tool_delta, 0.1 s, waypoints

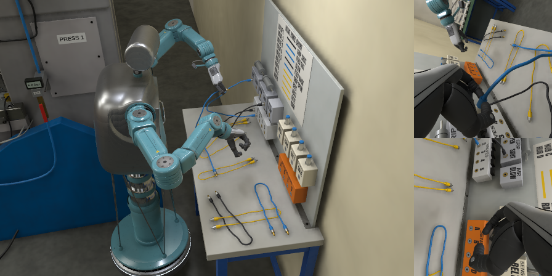R 129 1037 1241, 43 84 -34, 59 2 81, 11, tips 17 28 107, 17 66 108, 7 43 74. L 58 989 1642, 44 90 6, -15 0 99, 2, tips 19 -34 106, 18 -57 107, 7 -46 63. Base. Camera 1245, -1 61 79, 100 2 0

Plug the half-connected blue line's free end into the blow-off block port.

R526514508517498527501t500500500i500500500m500500500 L499500500500500500498t501492496i501507496m500500500 B500500500
